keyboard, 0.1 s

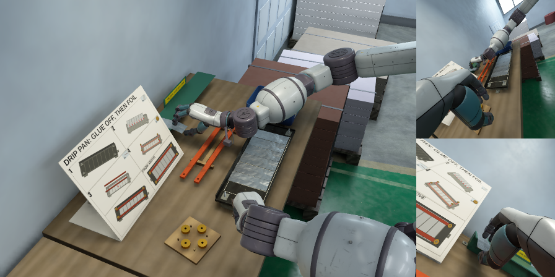R -101 894 1157, -65 71 29, -65 -71 28, 36, tips 21 29 153, 30 86 154, 6 86 154. L 96 798 609, -3 99 17, 19 17 -97, 34, tips 21 -31 153, 30 -85 155, 6 -85 154. Base. Camera 962, 0 64 77, 100 0 0

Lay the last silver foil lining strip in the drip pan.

R> r1 s1 x8 thumb 0 3 0 index 0 -4 0 middle 0 -4 0
